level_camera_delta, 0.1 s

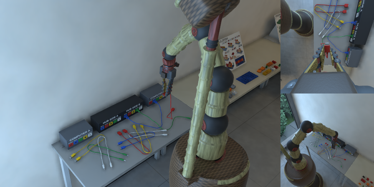R 191 1117 1488, 1 100 1, -73 0 68, 19. Base. Camera 1423, 2 61 79, 100 -3 0

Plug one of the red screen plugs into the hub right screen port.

R487517488500520501490 B500500500
